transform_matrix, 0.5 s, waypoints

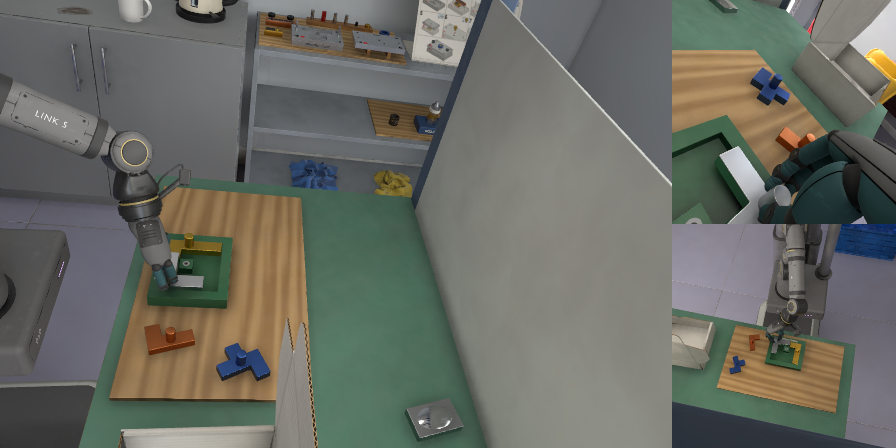R 391 -17 61, 12 16 -98, 22 -97 -13, 10, tips 13 28 104, 21 49 105, 5 51 105. Camera 471 -629 739, 22 73 -65, 97 -14 18
matrix: 0.969 0.215 0.123 0.391 0.195 -0.968 0.156 -0.017 0.153 -0.127 -0.980 0.061; gripper: 0.010; thumb: 0.013 0.028 0.104; index: 0.021 0.049 0.105; middle: 0.005 0.051 0.105

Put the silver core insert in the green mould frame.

matrix: 0.970 0.215 0.114 0.391 0.215 -0.977 0.009 -0.013 0.114 0.016 -0.993 0.057; gripper: 0.000; thumb: 0.015 0.044 0.097; index: 0.019 0.040 0.102; middle: 0.005 0.042 0.101
